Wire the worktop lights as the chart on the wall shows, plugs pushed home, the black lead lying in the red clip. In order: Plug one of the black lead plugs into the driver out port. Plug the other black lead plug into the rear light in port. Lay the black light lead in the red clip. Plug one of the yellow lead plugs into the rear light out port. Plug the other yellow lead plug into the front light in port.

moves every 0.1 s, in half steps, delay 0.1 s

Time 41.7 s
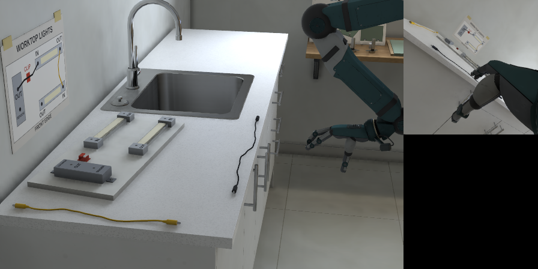C522 R591692679454588511417453530096t515488623i521606624m504606625e581596686

hold
Rm500498500
Ri498500500m500481499
Ri496500500m500456485
Ri495500500m501445462
Rm502459456
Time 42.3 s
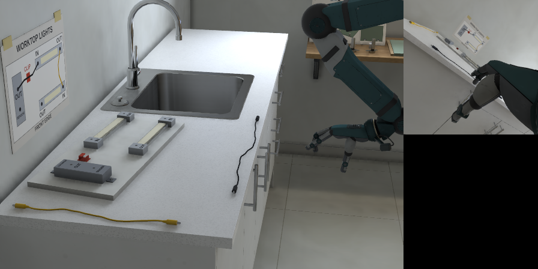C522 R592692679454588511417453530086t515488623i518605624m504572617e581596686

Ri498500500m502483469
hold
Rm500499494
Rt500501500i499499500m500500496
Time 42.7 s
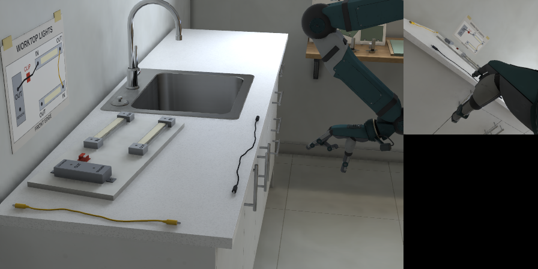C522 R592692679454588511417453530072t515488623i516605624m506544578e581596686

R491492494499496494500t500511501i500489501m500500497
R477482484497490482500t500515501
R463470472495484470500t500514498i500486495
R452460460495478462500t500511492i500487488
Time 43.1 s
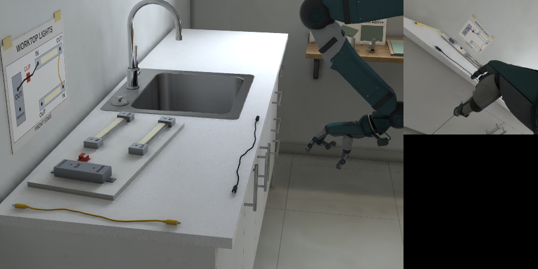C522 R589690676461592507412461526054t515500624i516594625m506544575e579589684

R448456457497476458500t500512484i500486483
R447454455497478458500t501510485i501489488
R456458459497482462500t501512490i501489494
R466466467498486468500t501512496i501491499
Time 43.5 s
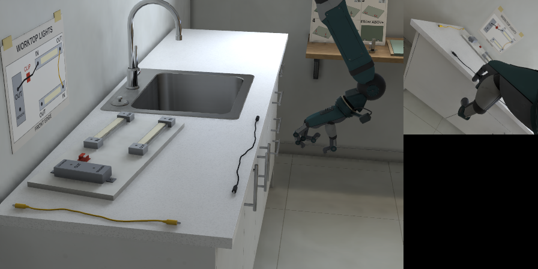C522 R578681667489599501401489511030t516515609i516576608m506544575e579553672

R478478480498492480500i501495500
R490490492499496492500t500502499i500497500
Rt500499500
Rt500499500i500499500
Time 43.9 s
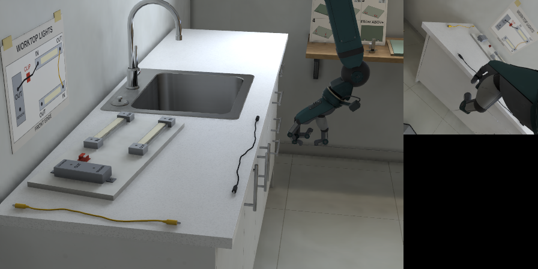C522 R575677663501600500400501506017t517524606i517569608m506544575e585538667

R500500498500500500500t500499500i500499500
Rt500503499i501495499m500500498 B504500500
Rt500502499i500498499m500500499 B513500500
Rt501505499i501496498m500500498 B525500500
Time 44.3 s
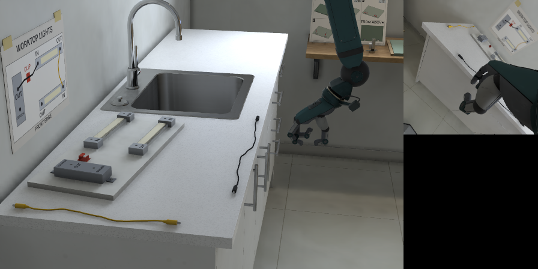C522 R574677663501600500400501506015t517524606i518566607m506544574e585538667

R494504503t500501501i499503501m500500501 B536500501
Rt500500501 B547500501
B555500501
Ri500501500 B561500501
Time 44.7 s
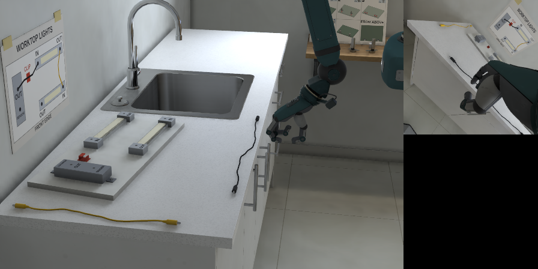C522 R558677669501600500400501506015t517526606i517568608m506544574e571538671

B563500501
R498500500 B563500501
B561500501
B557500500
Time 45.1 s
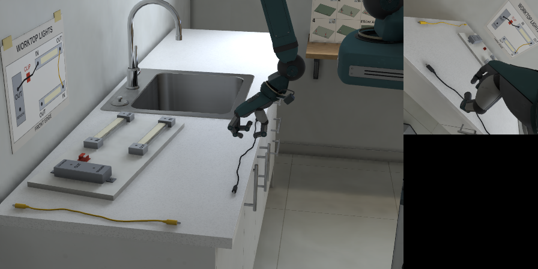C522 R532677678502600500400502505015t517526606i517568608m506544574e545538680

B549500500
B539500500
B528500501
B516500501
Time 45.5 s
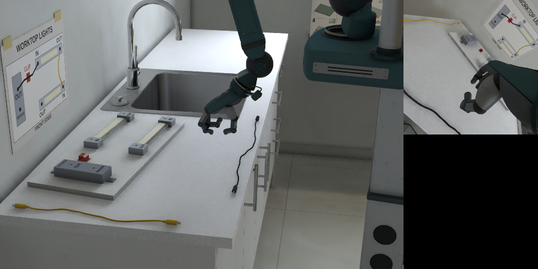C522 R513677684502600500400502505015t517526606i517568608m506544574e525538686

hold
hold
hold
hold
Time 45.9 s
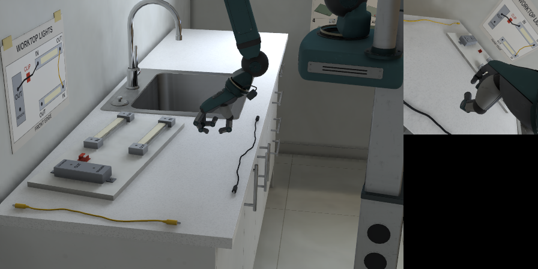C522 R511677684501600500400501505015t517526606i517568608m506544574e521538688

hold
R512494476492504503500
R526490451483508507500
R536508431477510508500
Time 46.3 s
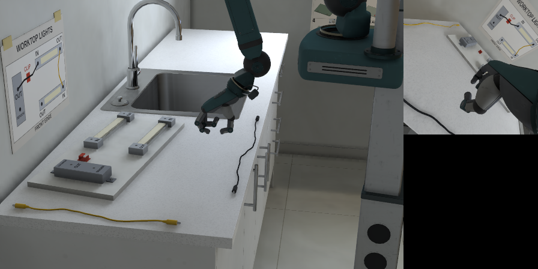C522 R512676681500600496400500507015t517526606i517568608m506544574e521538686

R541534420471508509500
R540554418471506507500
R537562422470504505500
R536562427474500503500
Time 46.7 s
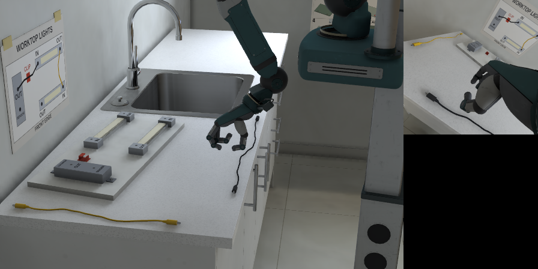C522 R520684664494597476401497513015t517526606i517568608m506544574e516552672

R534558431476496502500
R530546442482494501500
R524534453488494500500
R514518473
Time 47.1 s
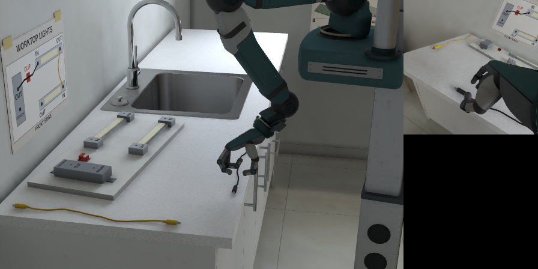C522 R527695650493592462401497511015t517526606i517568608m506544574e516572656

R505506491498498500500
hold
hold
R490512500500502500500t500502499i500498499
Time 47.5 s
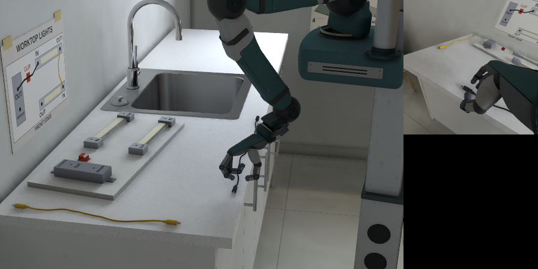C522 R528697648494591460401497510015t517526606i517568608m506544574e517575652

R480526500t501505498i501495498m500500498
R484530501500502500500t500502499i500498499m500499500
R492528501500502500500t501505499i501495499m500500498
R496526503t500499501i500499501m500500501
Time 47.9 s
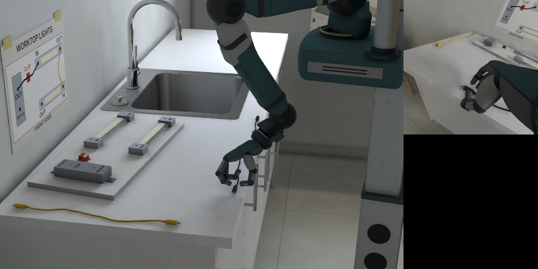C522 R525702647493591460401497511010t517529605i518565606m506543573e517578653

R500522502t500503499i500496499m500500498
R500512500t500498501i500502501m500500502
R500506500t499498502
Rt499496503
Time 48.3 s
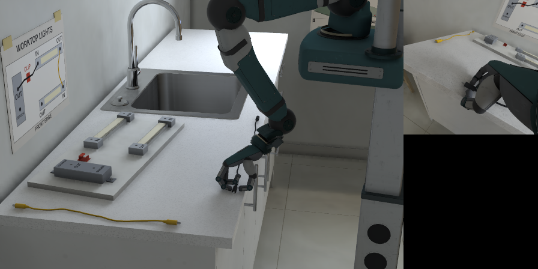C522 R525705648493591460401497511007t518531604i518563607m506543573e517582653

Ri499502501
Rt499502503i500496501
Rt499502502
hold
Rt499503501i500495500
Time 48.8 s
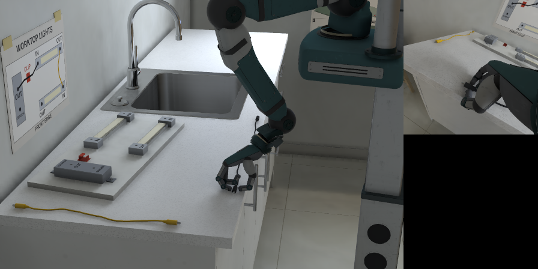C522 R525705648493591460401498511006t518532605i518562608m506543575e517582653

Ri500495500
Ri500495500
Rt499500501i500499500
Rt499500500i500499499m500500499
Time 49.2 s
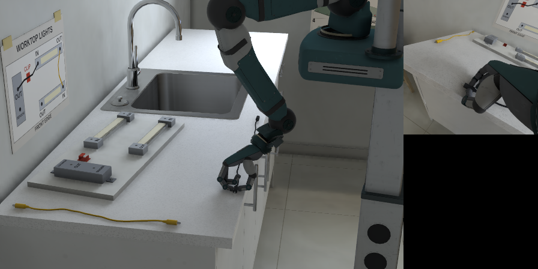C522 R525705648493591460401497511002t518533606i518558608m506543575e517582653

Rt500502499i501498498m500500497
hold
Rt499502500i500497499m500500497
Rm500500497
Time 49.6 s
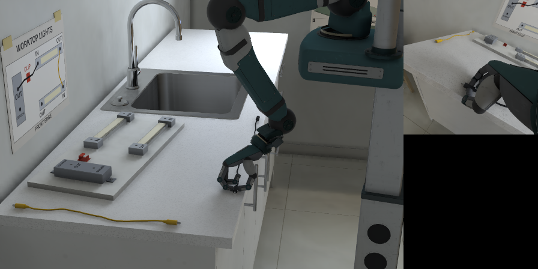C522 R525705648493591460401497511001t519534605i519558607m506543572e517582653

R498504500498502500500
R498506500492508501500m500500497
R500506500482514503500
R500506498473522507500m500500497
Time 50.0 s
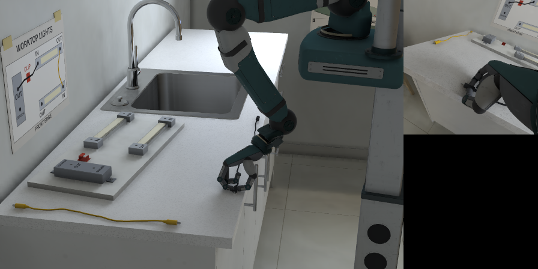C522 R525705648491589456401497516001t519535605i519557607m507544568e517583653

R500506500465526508500
R500506500463526511500
R500506500464522513500m500501498
R500506500470516512500
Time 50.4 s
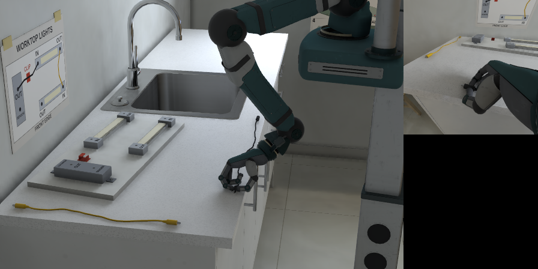C522 R524705647476575439406497534001t518535605i518557607m507544566e518593654

R500506500477512508500
R500504500487506504500
Rt500502500i501496499
hold
